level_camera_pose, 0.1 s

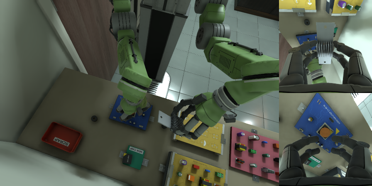R 6 591 185, 0 100 0, 88 0 47, 29, tips 18 -23 131, 18 22 130, -18 22 130, -18 -23 130. L 151 454 102, -49 85 -20, -20 -34 -92, 38, tips 18 26 146, 18 -28 146, -18 -28 146, -18 26 146. Base. Camera 658, 5 91 42, 100 -5 0
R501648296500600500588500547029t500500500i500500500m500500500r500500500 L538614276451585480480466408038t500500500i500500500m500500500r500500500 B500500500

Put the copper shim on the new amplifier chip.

R500650298500600500588500547029r500501500 L538614276451585480480466408023t500474490i500536485m500536486r500466486
